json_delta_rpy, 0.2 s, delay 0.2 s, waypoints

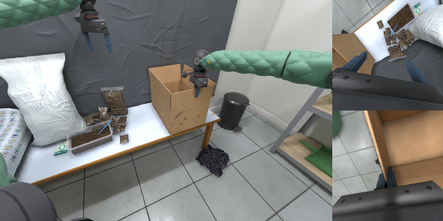R 859 116 279, 0 0 -100, 72 70 0, 3. L 698 602 533, 0 0 -100, 0 100 0, 110. Camera 142 36 694, 74 28 -61, 36 -93 0

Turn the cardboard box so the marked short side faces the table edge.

{"right": {"position": {"x": -0.1, "y": 1.2, "z": -0.7}, "rotation": {"roll": 0.2, "pitch": -0.1, "yaw": -0.5}, "grip": 0.00}, "left": {"position": {"x": -0.2, "y": 0.4, "z": 0.1}}}
